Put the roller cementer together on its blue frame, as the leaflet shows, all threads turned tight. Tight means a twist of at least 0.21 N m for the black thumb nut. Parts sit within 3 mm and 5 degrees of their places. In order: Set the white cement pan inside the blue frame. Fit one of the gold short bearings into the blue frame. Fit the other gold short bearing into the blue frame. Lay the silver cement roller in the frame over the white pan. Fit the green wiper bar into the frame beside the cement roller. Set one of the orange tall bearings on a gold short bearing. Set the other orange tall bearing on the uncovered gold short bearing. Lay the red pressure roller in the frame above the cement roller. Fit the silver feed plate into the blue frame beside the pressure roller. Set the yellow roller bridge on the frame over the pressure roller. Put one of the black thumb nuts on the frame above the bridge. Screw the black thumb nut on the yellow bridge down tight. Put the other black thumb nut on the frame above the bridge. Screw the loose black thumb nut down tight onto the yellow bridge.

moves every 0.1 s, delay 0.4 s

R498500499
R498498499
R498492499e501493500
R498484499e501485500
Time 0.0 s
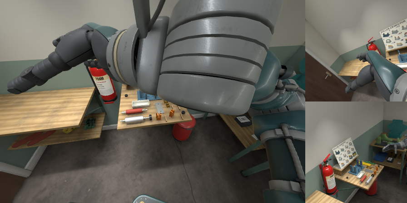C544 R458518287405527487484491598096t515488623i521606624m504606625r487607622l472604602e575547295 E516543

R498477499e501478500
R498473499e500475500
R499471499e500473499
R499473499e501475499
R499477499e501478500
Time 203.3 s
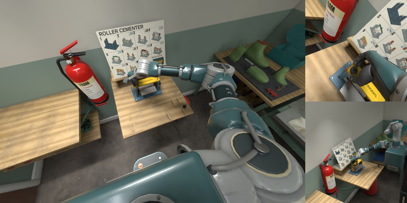C559 R467636362500600501433499574028t515525624i524568625m507568626r490540566l479539559e564578322 E481559

Rt503528488i497490495m499488493l501500497
Ri498488496r500500497l501501497
Rt503529489i498486496m500486495r500500497l501501497
Rr500500497
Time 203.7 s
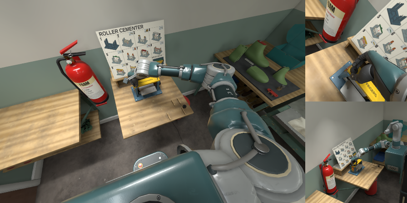C559 R467636362500600501433499574021t515528624i524564625m506564625r490540565l479539559e564578322 E481559

R499499499500505500500r500500497l500500498e497498502
R499499499500510500500i498486495m499486494r500501497l500500498
R499499499500513500500
R499499499500514500500r500501498l500501498
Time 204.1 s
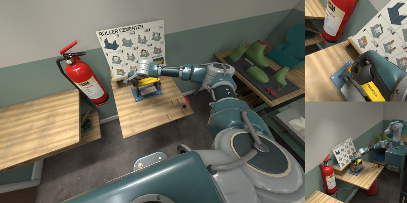C559 R467636362500600501433499574019t515529624i523564625m506564625r490540561l479540555e564578322 E481559

R499499499500516499500
R500499499500517499500r500501498
R500499499500519500500
R501499499500519500500t510529488i498488496l500501499
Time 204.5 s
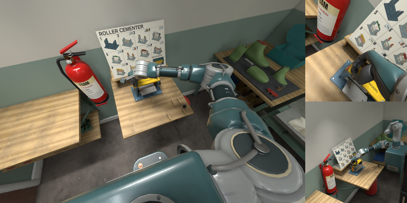C559 R467636362500600500446500584019t512530624i524563625m506564625r490541558l479540553e562579323 E481559

R501499499500515500500r499501499
R501499499500511499500
R501499499500508499500t514529489m499484493r499501499
R500499499500500500500
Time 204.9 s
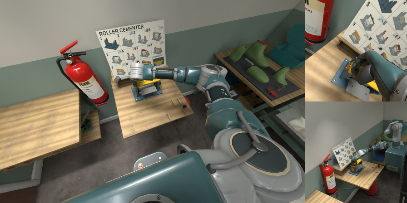C559 R467636362500600500467500595018t508530623i524562624m506565625r490542557l478541552e558581323 E481559

hold
Rt515529489
hold
hold
